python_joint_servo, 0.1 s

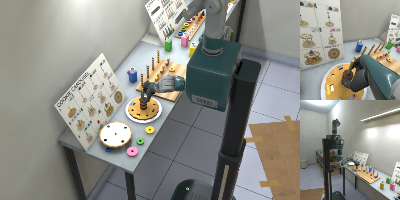R joints -17 20 -20 118 -21 -65 90, 418 -154 91, 32 28 -91, 66 -75 1, 19, tips 17 23 124, 15 70 125, 6 45 64, -10 43 57, -22 42 51. Torso joints 868. Base. Camera -202 1114 1530, 29 -63 -72, -92 -40 -2
arm.servo_j([-0.291, 0.351, -0.348, 2.054, -0.370, -1.128, 1.563])
arm.gripper.move(0.019)
arm.move_thumb(0.017, 0.023, 0.124)
arm.move_index(0.015, 0.070, 0.125)
arm.move_middle(0.006, 0.045, 0.064)
arm.move_ring(-0.010, 0.043, 0.057)
arm.move_little(-0.022, 0.042, 0.051)
torso.move(0.868)
base.move(0.000, 0.000, 0.000)

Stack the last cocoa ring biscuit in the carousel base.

arm.gripper.move(0.021)
arm.move_thumb(0.017, 0.021, 0.124)
arm.move_index(0.015, 0.071, 0.125)
arm.move_ring(-0.011, 0.043, 0.057)
arm.move_little(-0.021, 0.041, 0.052)
